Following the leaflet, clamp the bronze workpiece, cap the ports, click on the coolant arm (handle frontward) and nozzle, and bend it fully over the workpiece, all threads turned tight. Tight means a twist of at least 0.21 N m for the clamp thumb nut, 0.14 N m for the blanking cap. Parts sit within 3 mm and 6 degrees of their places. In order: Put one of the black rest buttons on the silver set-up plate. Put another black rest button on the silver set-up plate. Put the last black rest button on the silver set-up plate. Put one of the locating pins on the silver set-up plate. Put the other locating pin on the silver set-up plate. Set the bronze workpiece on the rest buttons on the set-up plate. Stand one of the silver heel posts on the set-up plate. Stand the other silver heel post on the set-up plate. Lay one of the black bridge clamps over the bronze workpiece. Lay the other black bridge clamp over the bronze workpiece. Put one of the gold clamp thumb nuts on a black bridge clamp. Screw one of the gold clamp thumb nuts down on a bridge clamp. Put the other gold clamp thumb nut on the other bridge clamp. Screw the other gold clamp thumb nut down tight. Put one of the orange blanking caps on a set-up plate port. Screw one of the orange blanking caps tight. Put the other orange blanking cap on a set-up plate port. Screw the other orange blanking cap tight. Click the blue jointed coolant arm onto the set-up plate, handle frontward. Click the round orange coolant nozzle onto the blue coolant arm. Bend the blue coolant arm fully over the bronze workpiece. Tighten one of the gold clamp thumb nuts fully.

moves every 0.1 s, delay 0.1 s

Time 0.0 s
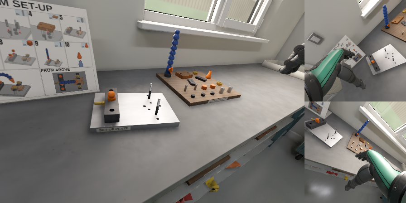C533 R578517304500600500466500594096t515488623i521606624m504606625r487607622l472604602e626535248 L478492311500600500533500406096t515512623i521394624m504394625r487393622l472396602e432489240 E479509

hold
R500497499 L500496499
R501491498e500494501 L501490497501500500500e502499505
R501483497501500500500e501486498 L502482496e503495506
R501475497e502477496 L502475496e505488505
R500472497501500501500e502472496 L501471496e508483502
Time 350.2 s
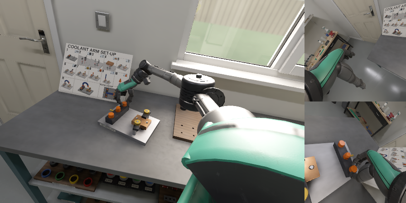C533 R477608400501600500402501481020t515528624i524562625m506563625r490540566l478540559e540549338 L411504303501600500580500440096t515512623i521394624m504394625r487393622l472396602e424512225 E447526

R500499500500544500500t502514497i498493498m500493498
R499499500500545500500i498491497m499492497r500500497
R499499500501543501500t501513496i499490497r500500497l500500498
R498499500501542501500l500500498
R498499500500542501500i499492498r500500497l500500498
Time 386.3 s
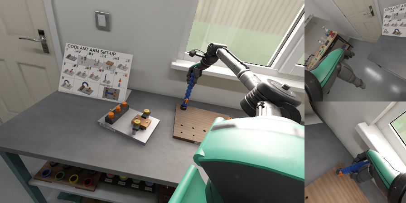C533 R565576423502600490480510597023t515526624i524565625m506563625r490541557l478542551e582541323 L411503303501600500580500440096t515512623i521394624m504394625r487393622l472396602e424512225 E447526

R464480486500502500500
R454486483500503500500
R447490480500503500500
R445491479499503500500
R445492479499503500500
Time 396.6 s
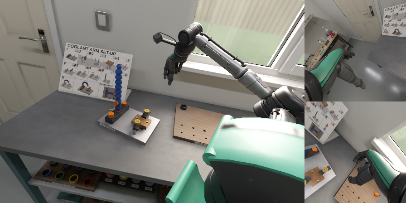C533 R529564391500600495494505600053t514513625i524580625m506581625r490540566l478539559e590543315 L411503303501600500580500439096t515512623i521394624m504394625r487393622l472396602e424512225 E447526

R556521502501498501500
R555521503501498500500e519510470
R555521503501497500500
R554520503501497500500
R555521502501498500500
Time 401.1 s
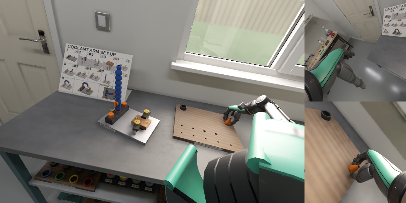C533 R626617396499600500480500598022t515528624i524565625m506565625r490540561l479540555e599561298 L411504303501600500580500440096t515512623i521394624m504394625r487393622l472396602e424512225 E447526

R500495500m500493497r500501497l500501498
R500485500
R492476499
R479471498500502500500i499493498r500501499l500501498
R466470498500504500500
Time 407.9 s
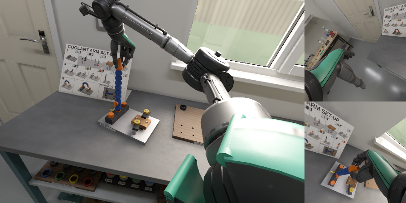C532 R471552388495600498540504592019t515529624i524563625m505564625r490543556l478542551e539531338 L411503303500600501580500440096t515512623i521394624m504394625r487393622l472396602e423512226 E447526

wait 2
R500512503
R500510503
R500507503
R500504503e500497500
R500502503
R500500502
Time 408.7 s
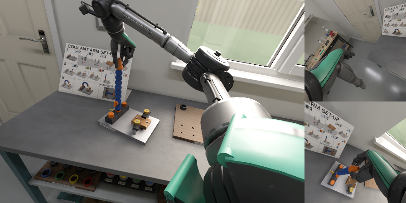C533 R472552388496600497540505591019t515529624i524563625m505564625r490543556l478542551e539530338 L411503303501600500580500440096t515512623i521394624m504394625r487393622l472396602e424512225 E447526

R500499501
R500499501
hold
hold
hold
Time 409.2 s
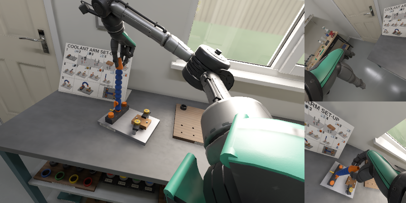C533 R472551388496600497540505591019t515529624i524563625m505564625r490543556l478542551e539530337 L411503303501600500580500440096t515512623i521394624m504394625r487393622l472396602e424512225 E447526

R503500499t502520493i499491497m500491496
R505500498t502519494i499492498
R509500496t502517495i499493498m500492497
R512501495501500500500t502516495
R516503493501500501500
R520504492t501515496m500493497
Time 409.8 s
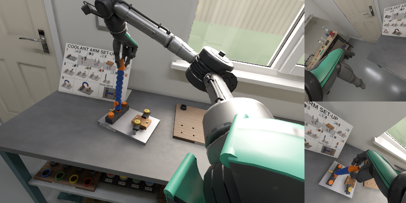C533 R475552386496600497540504592019t515529624i524563625m506563625r490543556l478542551e543530337 L411503303501600500580500439096t515512623i521394624m504394625r487393622l472396602e424512225 E447526

R523507491501500502500
R524510490502500502500
R524512490502500502500
R522515491502500502500t502514496i498493498m500495498
R521517492502500503500
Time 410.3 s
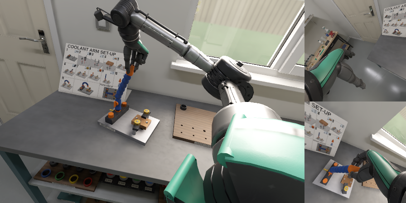C533 R485555382492600501540502592019t514529624i524563625m506562625r490543556l478542551e556535336 L411503303501600500580500440096t515512623i521394624m504394625r487393622l472396602e424512225 E447526

R520520492502500503500
R519522492502500503500t503514496
R517524493502500503500
R514525494502500503500
R512526495501500502500
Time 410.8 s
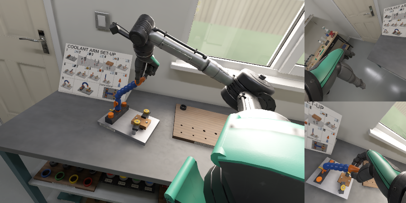C533 R495563377486599506540500592019t513529624i523563625m505563625r490543556l478542551e571540330 L411503303501600500580500440096t515512623i521394624m504394625r487393622l472396602e423512225 E447526

R509525497501499502500t506515496
R507525498
R504523499501500501500
R501521500
R499517500
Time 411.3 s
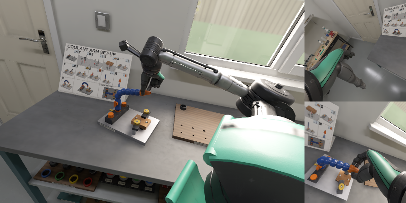C533 R501574375483598508540499592019t512529624i523563625m506562625r490543556l478542551e580542324 L411503303500600500580500440096t515512623i521394624m504394625r487393622l472396602e423512225 E447526

R498514501t508515496
R497510501
R496507501
hold
R496502502500499501500t509514496m500498499
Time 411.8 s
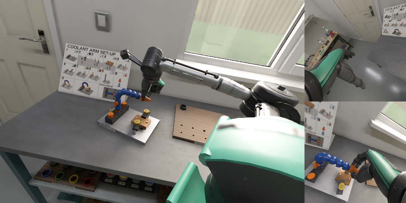C533 R502580375483598509540499592018t512529624i523563625m506561624r490543556l478542551e581543323 L411503303500600500580500440096t515512623i521394624m504394625r487393622l472396602e423512225 E447526

Rt507507498i500496499m500501500r500500501l501500501
Rt507506499r500499502l501499502
hold
R496500501t503504499i500498499l500500501
R498500501t500501500i499500500r500501499l500501499
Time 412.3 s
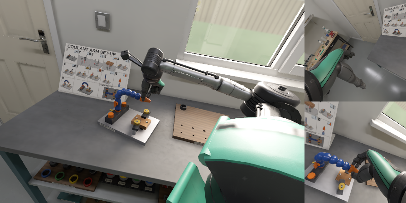C533 R502580375482598508540499592019t512529624i523563625m506562624r490542558l479541552e582543323 L411503303500600500580500440096t515512623i521394624m504394625r487393622l472396602e423512225 E447526

R499500500t500499500i500501500
R500500500i500502500m500502500
Rt501498500i500502500m500503500r500500499l500500499
Rt501497500i500503500m500503500
R501497500t502493500i500506500m500507500r500499502l500499501
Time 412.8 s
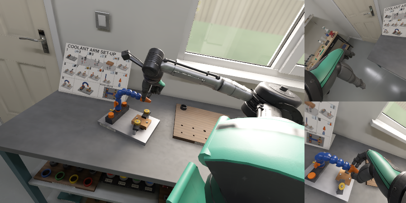C533 R503580374482598508539499592023t512527624i523566625m506564624r490543557l478542551e583543322 L411503303501600500580500440096t515512623i521394624m504394625r487393622l472396602e424512225 E447526

R502493499t503494500i500505500m500507501r500498506l500499503
R502489499t502496500r500499504l501498506
R502486499m501503501
R503487499t501500500r500498503
R502491499r500498504l500500503
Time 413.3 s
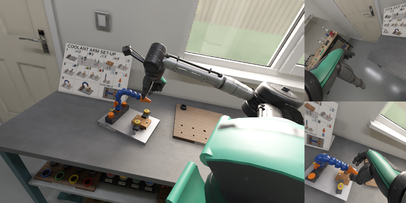C533 R503576374482598509539499592035t514521624i523571625m506571625r490542561l478539556e583542322 L411503303501600500580500440096t515512623i521394624m504394625r487393622l472396602e424512225 E447526

R501495499r500499504l500500502
Rr500500502
Rr500501502l501500501
R500499500
Rr500500501
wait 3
R499501500t500505500i501496500m500495500
R497502501t500510500i501490500m500489500
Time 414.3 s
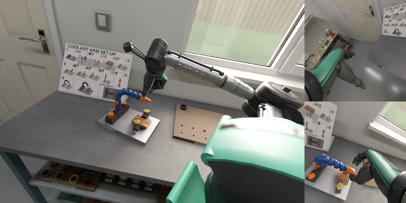C533 R504574374482598508540499592035t515521624i523571625m507572625r490540566l479539559e583542322 L411503303501600500580500440096t515512623i521394624m504394625r487393622l472396602e424512225 E447526

R495504501t500508500i500492500m500492500
R493505501t501509498i499496499m500496498r500500499
R493505501t500499500i500499500m500498500r500501500
R494504501t500501501i500498501r500501500
R496503501m500498501r500500501
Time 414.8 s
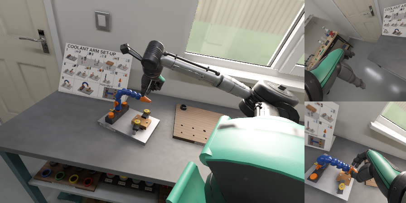C533 R501576374482598508540499592016t516532623i523563624m507563624r490540566l479539559e581542323 L411503303501600500580500440096t515512623i521394624m504394625r487393622l472396602e424512225 E447526

R497502500t500503500r500499500
R499503500501499502500t501513496i499493497m499493497r500500499l500500499
R501505499502500504500t500502500i500499500m499500500r500500499l500500501
R502506499503500506500m500501501e510505493
R502507499503500507500l500500501e512506491
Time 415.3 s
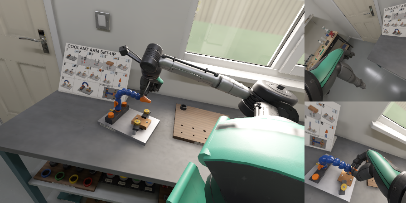C533 R500577375480597510539499592005t516538622i523557624m506559624r490540566l479539559e581542323 L411503303501600500580500440096t515512623i521394624m504394625r487393622l472396602e424512225 E447526

R502508499504500509500e515506488
R502508499504500511500m500502501e518505485
R503510499505500513500
R503511499506500513500t500499500
R502512499506500513500
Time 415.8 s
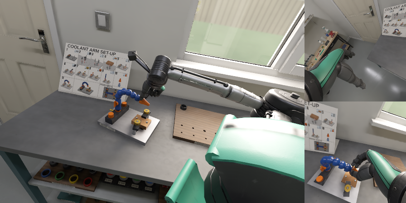C533 R500581375464592516539499592013t515533624i524560626m506562626r490540566l479539560e589545316 L411503303501600500580500439096t515512623i521394624m504394625r487393622l472396602e424512225 E447526

R501511500506500513500t499499500m500499500
R500511501505500513500
R499511500505500513500
R498510500505500512500m501499499
R497510500506499511500t499500500
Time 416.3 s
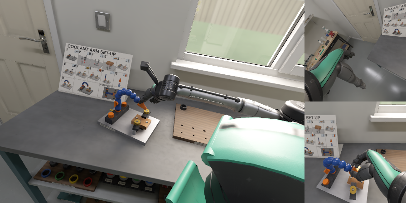C533 R500586375444579524540500592013t515533624i524560626m506562626r490540566l479539560e596547308 L411503303501600500580500440096t515512623i521394624m504394625r487393622l472396602e424512225 E447526

R497509500505499511500
R497508500504500510500e505507492
R498505500503500506500m499498499
hold
R497502501500500500500m499497499
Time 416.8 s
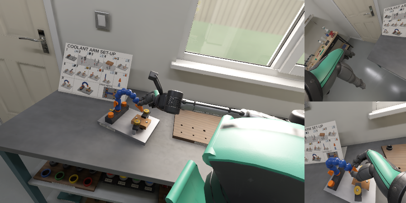C533 R499588375431566530539499592014t515532624i524560626m507563625r490540566l479539560e599549303 L411503303500600500580500440096t515512623i521394624m504394625r487393622l472396602e424512225 E447526

hold
Rm500496500
Rt500501500i500501499
R497503501500500502500
R496504501502500505500t500502500m499496499
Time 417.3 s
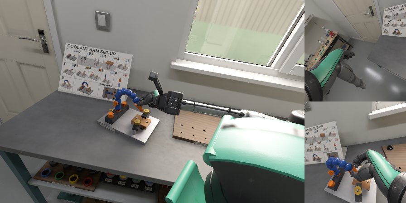C533 R499588375431566530539499592015t514532624i523560626m507562626r490540566l479539560e599549303 L411503303500600500580500439096t515512623i521394624m504394625r487393622l472396602e424512225 E447526

R495505501503500506500
R495504501503499506500i500500501m499496499
R495504501502499505500m500495499
R495503501502500505500t501503499m500495498
R494503502
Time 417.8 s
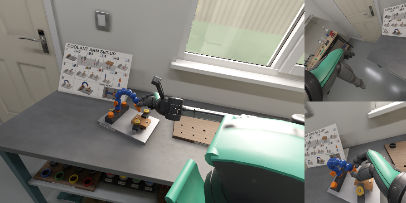C533 R498590375425558533539499592015t514532625i523561625m506562626r490540566l479539560e599550302 L411503303500600500580500440096t515512623i521394624m504394625r487393622l472396602e423512225 E447526

R494502502501499502500t502503499m500495498
Rt502504499i501500500
hold
R494500501500500500500
Rt502505500m500495498
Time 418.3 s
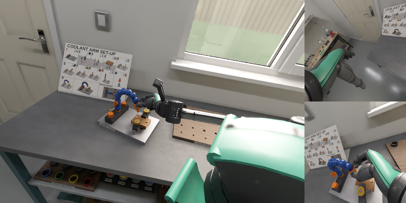C533 R497590375423555533539499592015t514531624i524561625m506561626r490540566l479539560e599551301 L411503303500600500580500440096t515512623i521394624m504394625r487393622l472396602e423512225 E447526

R494500501
hold
R494501502t503506499i500499500
R493502502
Rm500494497
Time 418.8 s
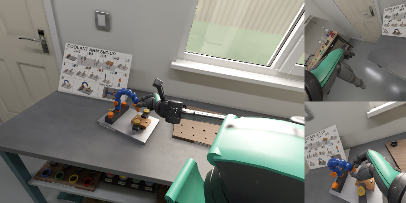C533 R497590375423555534540500592015t514531625i524561625m506562626r490540566l479539560e599551301 L411503303500600500580500440096t515512623i521394624m504394625r487393622l472396602e423512225 E447526

R493501502500499500500t503507498
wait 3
R493501502
R493502503t503508498m500493498
R492502503
hold
Rt503509498i500498499m499493498
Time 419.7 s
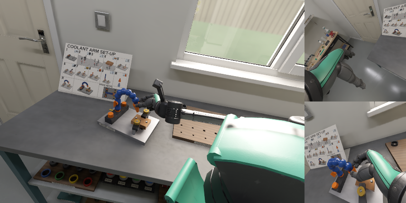C533 R497591376423554533540500592015t515531625i524561626m507561625r490540566l479539560e599551302 L411503303500600500580500440096t515512623i521394624m504394625r487393622l472396602e423512225 E447526

hold
Rt503510498
R494502502
R496501501
R499500500t503511498
R502499499
R506496497i500497499
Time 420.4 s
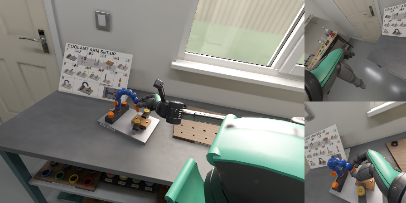C533 R498591375423554533539500592014t516532625i524562625m506562626r490540566l479539560e600551301 L411503303500600500580500440096t515512623i521394624m504394625r487393622l472396602e424512225 E447526

R509493496t502509497m499492497
R512491495i500499500m500495498
R512492495t498496501i500501501m500504502
R509494497t497492502m501506502
R504497499t498492502
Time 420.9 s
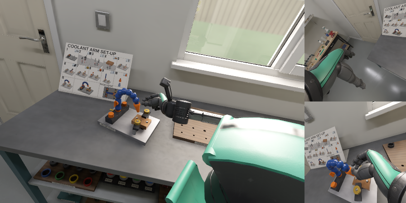C533 R503588373423554533539500592004t517540623i524560625m506557624r490540566l479539560e603550294 L411503303501600500580500439096t515512623i521394624m504394625r487393622l472396602e424511225 E447526

Rt499495501i500501500
R500499500m500501500
hold
R502498499t500497500i500502500m500503500
R510493496t500492500i500508500m500508500
R519486492500500499500t500487500i500513500m500513500
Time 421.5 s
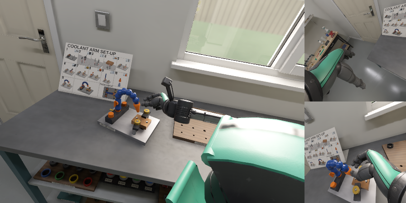C533 R504587372423555533539500592013t515533624i524561625m506561625r490540566l479539560e604550293 L411503303501600500580500439096t515512623i521394624m504394625r487393622l472396602e424511225 E447526

R526475489499500497500t500483500i500517500m500517500
R526466488497500494500t500482500i500518500m500518500
R522456490495500489500t500481500i500518500m500518500e505462479
R516451493493500484500t500481500i500518500m500518500e500461491
R511448495492499482500t500481500i500518500m500518500e496466502
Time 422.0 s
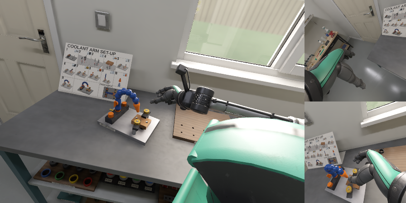C533 R515574368428562531540499592059t515510625i524585626m507584625r490540566l479539560e608539280 L411503303501600500580500439096t515512623i521394624m504394625r487393622l472396602e424512225 E447526

R508452496492499483500t500484498i500515498m500516500
R506461496494499487500
R504473497496500490500
R502485499497500495500
Rt500499500
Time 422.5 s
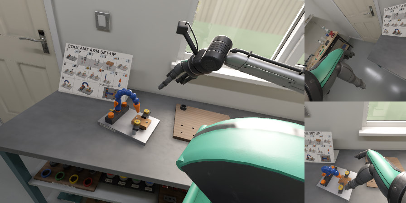C533 R520554365447581523539499592096t515489623i524602626m507606625r490540566l479539560e606527283 L411504303501600500580500440096t515512623i521394624m504394625r487393622l472396602e424512225 E447526

R500499500500500500500
hold
hold
R501499500
hold
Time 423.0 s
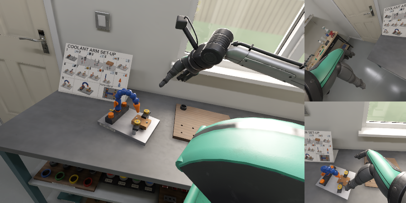C533 R520553365448583522539499592096t515488623i524601626m507606625r490540566l479539560e606527284 L411504303501600500580500440096t515512623i521394624m504394625r487393622l472396602e424512225 E447526

hold
hold
R498500499502497497500t500505501i500497500m500495500
R496500498504493495500t500511501i500492500m500489500
R493499497507489493500t500511501i500492499m500488500
R492499496508487491500t500513500m500488500
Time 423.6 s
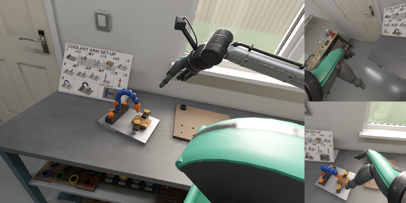C533 R520553365450584522535496594091t515493624i523597627m507601625r490540566l479539560e606527284 L411504303501600500580500440096t515512623i521394624m504394625r487393622l472396602e424512225 E447526

R491499495509486490500t500512500i500494499m500488500
R491499495509485490500t500512500i500490500m500488500
R491499496508484490500t500512500i500488500m500488500
R491500496508484490500t500504500i500490500m500495500
R490500496508484490500t500503500i500495500m500495500
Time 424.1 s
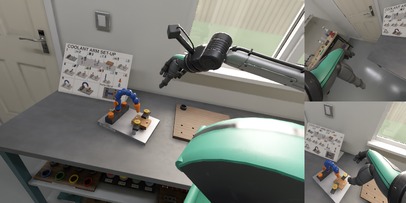C533 R516552363459588524508478597056t515511624i523583626m507582625r490540566l479539560e606526282 L411504303501600500580500440096t515512623i521394624m504394625r487393622l472396602e424512225 E447526

R490500495508484490500t500499500i501500500m500499500
R491499495507484489500t500510499i500496500m500494499r500500499l500500499
R491499495506484489500t500501500i500499500m500499500r500500501
R491499496506484490500t500508499i499495499m500496499r499500500e499502505
R490499496506484490500t500498500i500501500m500502500r500500501l501500500
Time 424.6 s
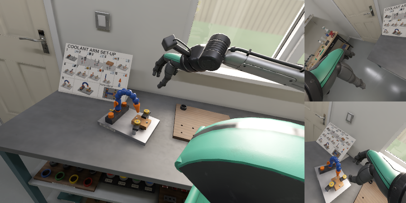C533 R511552361469592525476467591042t515519624i524576625m507576625r490540565l478539559e605526283 L411504303501600500580500440096t515512623i521394624m504394625r487393622l472396602e424512225 E447526

R491499496506484490500
R491500496505484489500
R491499496505483489500
R490499495504483489500
R490500495504483490500
